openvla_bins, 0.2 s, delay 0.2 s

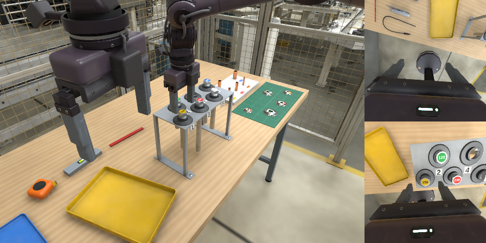R 2 -54 745, 2 82 58, 62 -46 63, 67. L -91 7 348, 1 82 58, 49 -51 71, 110. Camera 663, -2 -81 -58

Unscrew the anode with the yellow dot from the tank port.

128 134 131 128 128 128 106 128 128 128 128 128 128 255
